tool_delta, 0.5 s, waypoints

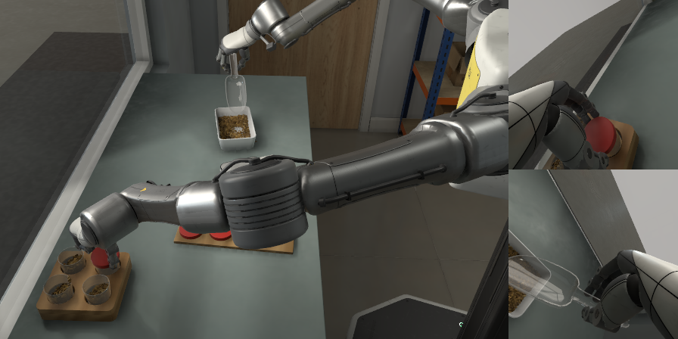R -65 688 1432, -4 92 39, -100 -1 -8, 15, tips 16 35 134, 26 66 135, 7 66 135, -11 47 60. L -323 778 720, -1 99 11, 73 8 -68, 55, tips 13 -14 134, 26 -85 136, 7 -85 136, -11 -44 67. Base. Camera 863, 0 61 79, 100 0 0

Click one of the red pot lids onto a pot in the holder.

R522410533502537510486t494523491i498488496m499490496r500499500 L506494495500500500486t500496500i500502500m500501500r500500500
